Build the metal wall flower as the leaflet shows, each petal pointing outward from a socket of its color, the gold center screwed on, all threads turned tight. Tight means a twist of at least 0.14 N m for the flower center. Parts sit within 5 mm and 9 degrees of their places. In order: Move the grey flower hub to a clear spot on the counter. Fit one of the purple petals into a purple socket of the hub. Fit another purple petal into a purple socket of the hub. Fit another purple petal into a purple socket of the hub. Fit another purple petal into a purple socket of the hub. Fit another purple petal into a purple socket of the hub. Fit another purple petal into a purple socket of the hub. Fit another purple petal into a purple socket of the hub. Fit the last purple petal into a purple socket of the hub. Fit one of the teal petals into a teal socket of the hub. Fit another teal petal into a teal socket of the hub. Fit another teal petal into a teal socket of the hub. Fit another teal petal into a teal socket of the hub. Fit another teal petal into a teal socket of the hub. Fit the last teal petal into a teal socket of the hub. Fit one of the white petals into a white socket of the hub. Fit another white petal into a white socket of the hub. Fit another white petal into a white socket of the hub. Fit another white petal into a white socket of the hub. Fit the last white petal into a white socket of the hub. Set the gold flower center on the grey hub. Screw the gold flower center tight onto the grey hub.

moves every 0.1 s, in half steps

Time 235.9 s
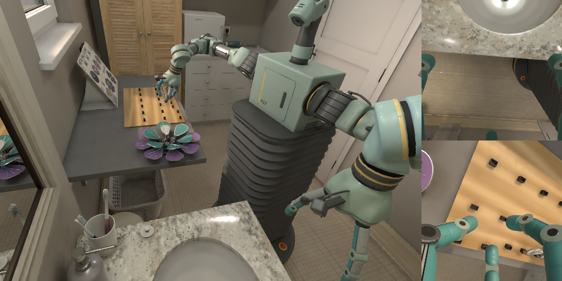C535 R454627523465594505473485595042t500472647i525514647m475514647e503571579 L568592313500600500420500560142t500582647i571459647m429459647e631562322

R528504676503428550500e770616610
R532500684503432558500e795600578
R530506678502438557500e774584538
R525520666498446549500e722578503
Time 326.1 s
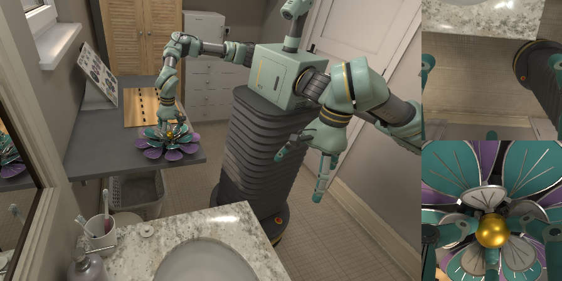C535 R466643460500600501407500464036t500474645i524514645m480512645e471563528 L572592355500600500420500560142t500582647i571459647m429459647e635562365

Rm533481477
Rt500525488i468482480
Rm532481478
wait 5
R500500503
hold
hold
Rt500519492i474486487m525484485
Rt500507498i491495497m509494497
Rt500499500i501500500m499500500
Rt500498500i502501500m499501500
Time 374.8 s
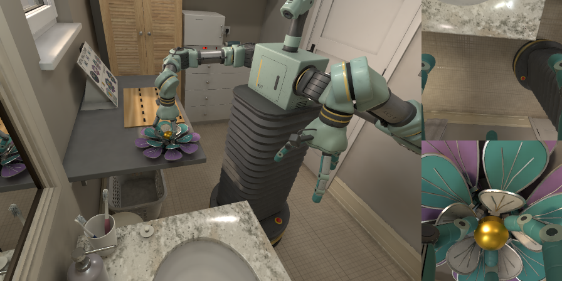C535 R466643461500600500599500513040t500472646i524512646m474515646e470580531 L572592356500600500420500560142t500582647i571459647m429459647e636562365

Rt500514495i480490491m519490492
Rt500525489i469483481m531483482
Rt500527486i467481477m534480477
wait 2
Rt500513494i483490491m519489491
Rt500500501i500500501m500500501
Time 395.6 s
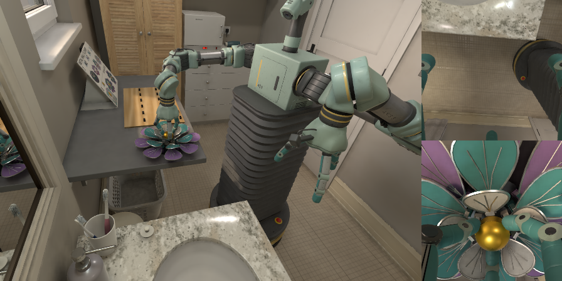C535 R466643461500600500597500477035t500476645i523509645m477515645e470581531 L572592355500600500420500560142t500582647i571459647m429459647e636562365

hold
hold
Ri465487478m533480478
hold
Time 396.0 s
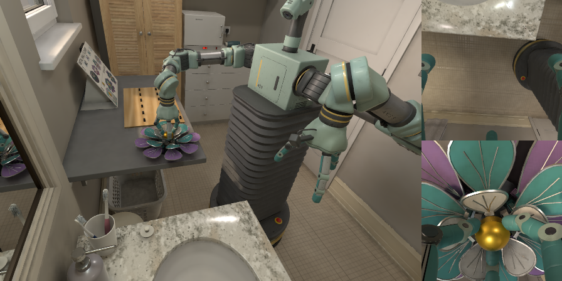C535 R466643461500600500597500475035t500476645i523509645m477515645e470581531 L572592355500600500420500560142t500582647i571459647m429459647e636562365

hold
R504502505500514500500
R504502505500528500500
R504502505498544501500
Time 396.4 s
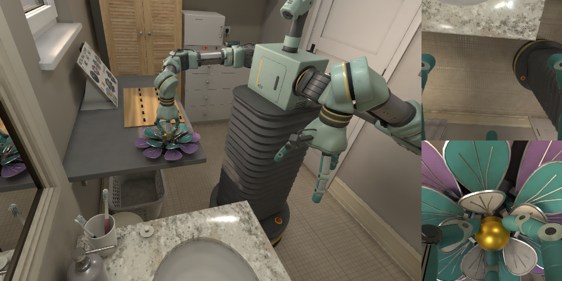C535 R466643461501600500595499467035t500476645i523509645m477514645e470582531 L572592355500600500420500560142t500582647i571459647m429459647e636562365

R503502503498554501500i465488479m533479478
R503502503498556501500
R503502503500552500500
R503502503501538502500
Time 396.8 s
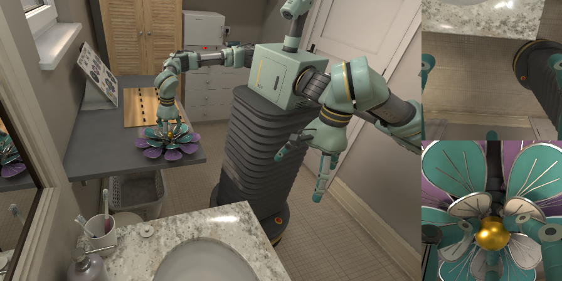C535 R466643461501600500582499443035t500476645i523510645m476514646e470584531 L572592356500600500420500560142t500582647i571459647m429459647e636562365

hold
hold
hold
hold
hold
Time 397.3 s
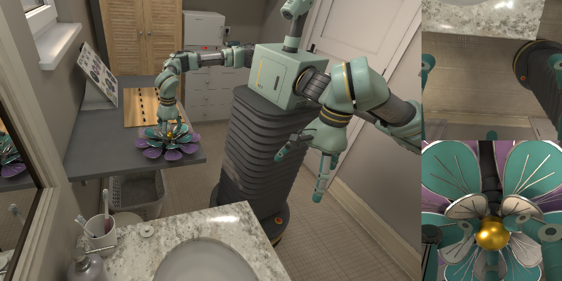C535 R466643461500600500578500438035t500476645i523510645m476514646e470584531 L572592356500600500420500560142t500582647i571459647m429459647e636562365

R501502502500516500500i464488478
R501502502502530499500
R501502502502546499500e505522493
R501502502503554500500
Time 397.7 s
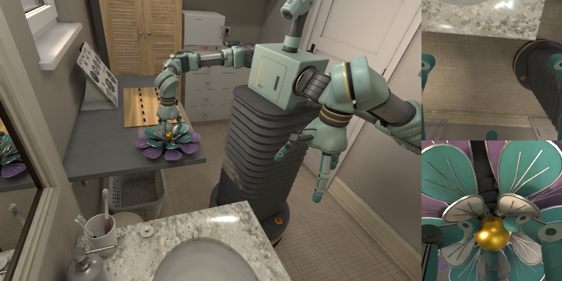C535 R466643461500600499571499429035t500476645i522511645m476514646e470585532 L572592356500600500420500560142t500582647i571459647m429459647e636562365

R501502502503556500500
R501502502501552502500
R501502502501536502500
hold
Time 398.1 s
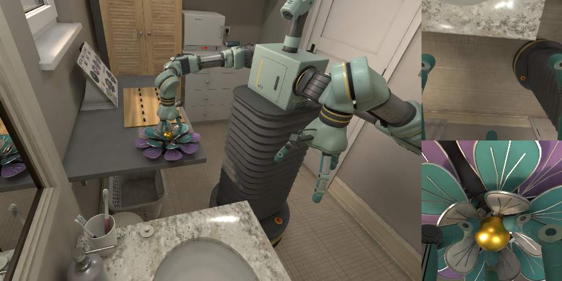C535 R466643461500600500549500413035t500476645i522511645m476514646e471588531 L572592355500600500420500560142t500582647i571459647m429459647e635562365

R500502500500510500500
R498502501500504500500
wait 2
Rt500513494i481492491m519489491
Rt500499500i499500500m501500500
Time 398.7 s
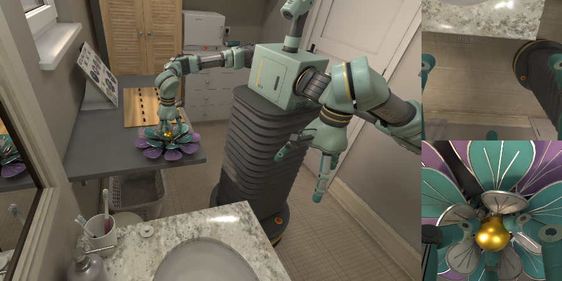C535 R466643461500600500545500411036t500476645i523511645m475514646e471588531 L572592356500600500420500560142t500582647i571459647m429459647e635562365

Rt500499500i501501500m499500500
R500502503t500498500i501501500m498501500
R500502503
hold
R501496502500494500500
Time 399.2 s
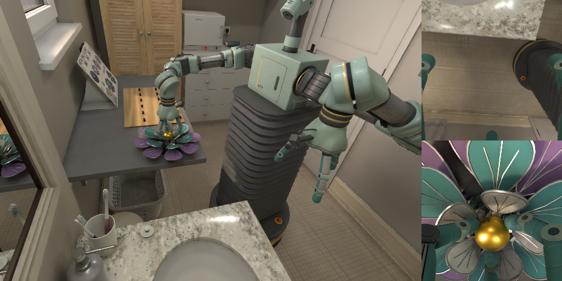C535 R466643461500600500545500411040t500474645i525512646m474514645e471588531 L572592355500600500420500560142t500582647i571459647m429459647e635562365

R500488500500482500500
R502486499500468500500i499501500
R502486499500452500500
R502490499500432500500
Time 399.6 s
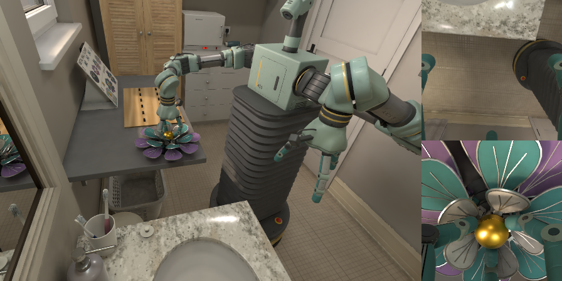C535 R466642460500600500557500418042t500472646i525513646m473515646e471586531 L572592355500600500420500560142t500582647i571459647m429459647e635562365

R501494502500406500500m501500500
R501496502500384500500t500502499
R500498503500370500500
R500498503499364498500t500502499
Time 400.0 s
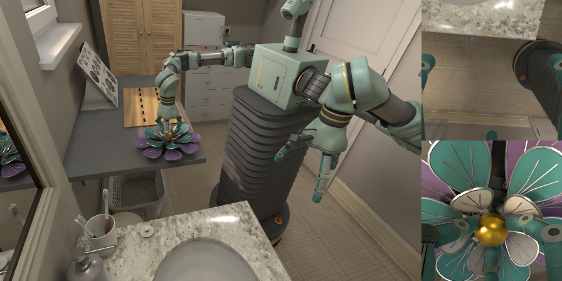C535 R466642460500600501591500460041t500472645i524513646m474515646e470582530 L572592356500600500420500560142t500582647i571459647m429459647e636562365

R500498503499360498500
R500498503499360498500t500502500i500499500
R501498502500360500500
R503498503500360500500t500502500i500498499
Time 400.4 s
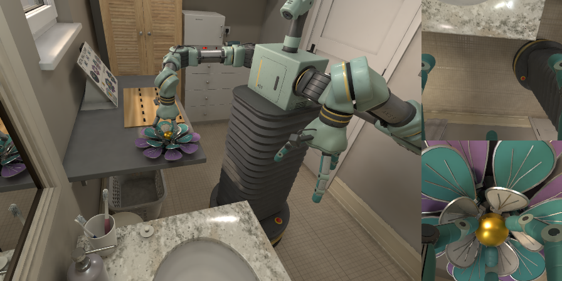C535 R466642460500600500595500532041t500473645i525514646m474515646e470577530 L572592356500600500420500560142t500582647i571459647m429459647e636562365

R503498503500360500500
R503498503499360498500
R503498503499360498500
R503498503499358498500
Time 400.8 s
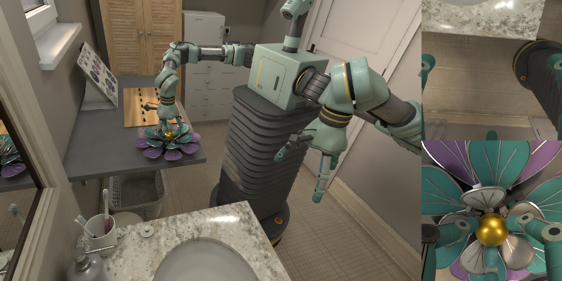C535 R466642460500600500547500588040t500473645i525513645m474515646e470572530 L572592355500600500420500560142t500582647i571459647m429459647e636562365

R503498503500358500500
R501498504500358500500i499499500e502486493
R501498504500360500500
R501498504500364500500
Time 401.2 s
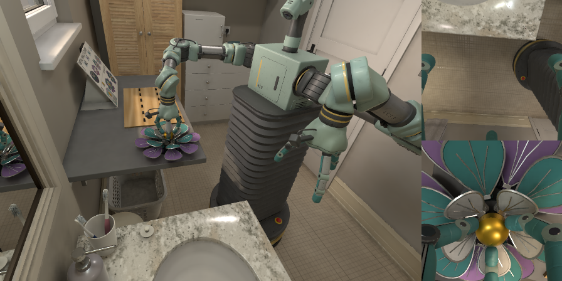C535 R466642460500600500474500597040t500473645i525513645m474515646e470569529 L572592355500600500420500560142t500582647i571459647m429459647e636562365

R501498504500370500500
R501498504500386500500t500502499
R501498504500408500500i499499500
R500498503500438500500
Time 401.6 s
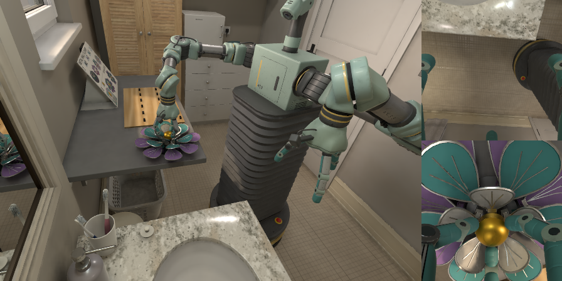C535 R466642460500600500421500562040t500474645i525513645m474515646e470566529 L572592355500600500420500560142t500582647i571459647m429459647e636562365

R500498503500464500500
hold
hold
hold
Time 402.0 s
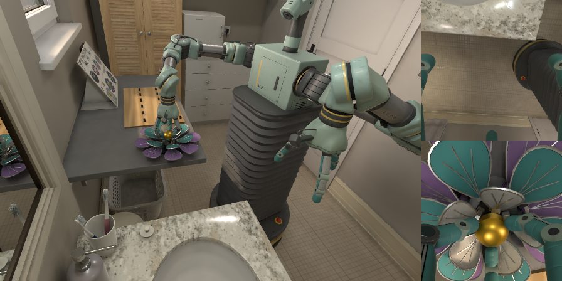C535 R466642460500600500413500549040t500474645i524512645m474515646e470565529 L572592355500600500420500560142t500582647i571459647m429459647e636562365

hold
R501504504
R501508504
hold
R500506506
